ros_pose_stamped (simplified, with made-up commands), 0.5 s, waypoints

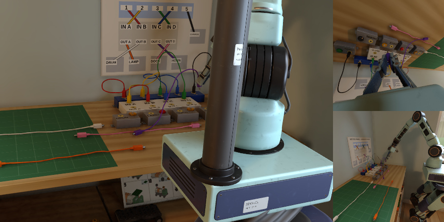R 558 -165 161, 39 30 -87, -60 80 1, 12. Base. Camera -597 453 501, 87 -37 -34, -37 -93 6
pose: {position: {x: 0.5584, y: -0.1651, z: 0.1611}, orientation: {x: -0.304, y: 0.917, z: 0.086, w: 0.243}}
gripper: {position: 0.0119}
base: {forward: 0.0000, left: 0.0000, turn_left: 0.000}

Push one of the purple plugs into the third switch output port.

pose: {position: {x: 0.6285, y: -0.1311, z: 0.1140}, orientation: {x: -0.242, y: 0.903, z: 0.092, w: 0.343}}
gripper: {position: 0.0001}
base: {forward: 0.0001, left: 0.0000, turn_left: 0.000}
